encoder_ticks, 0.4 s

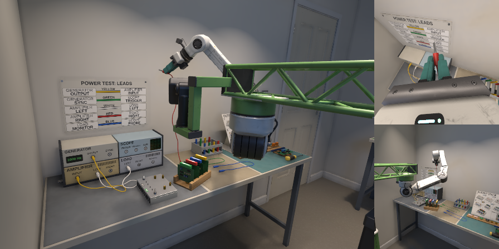R joints 49 106 -45 83 -90 81 14, 882 31 563, 73 39 -57, 47 -88 0, 13. Torso joints 336. Base. Camera -114 539 548, 82 -53 -24, -54 -84 4
2611,3259,1533,2992,1029,2974,2202,13,336,0,0,2048

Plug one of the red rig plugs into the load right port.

2618,3190,1441,3201,928,2910,2384,0,336,0,0,2048
